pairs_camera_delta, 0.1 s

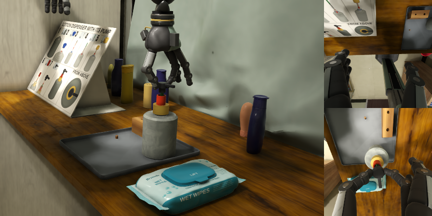R 0 -67 947, -1 96 29, 78 -17 60, 21, tips 0 -19 143, 23 78 145, 0 19 146, -23 78 145. L -326 -317 1154, -5 96 26, 51 25 -83, 126, tips 0 76 145, 23 -74 147, 0 -74 147, -23 -74 147. Base. Camera 389, 5 -96 -26

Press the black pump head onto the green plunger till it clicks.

R: position x=-1 y=+11 z=+1 rotation rx=-0.2 ry=-0.2 rz=+0.3 grip=-15 thumb thumb_x=+0 thumb_y=+29 thumb_z=-15 index index_x=+0 index_y=+0 index_z=+0 middle middle_x=+0 middle_y=-46 middle_z=-29 ring ring_x=+0 ring_y=+1 ring_z=+0 | L: position x=+1 y=+0 z=+0 rotation rx=+0.1 ry=+0.0 rz=+0.0 | base forward=+0 left=+0 turn_left=+0.0
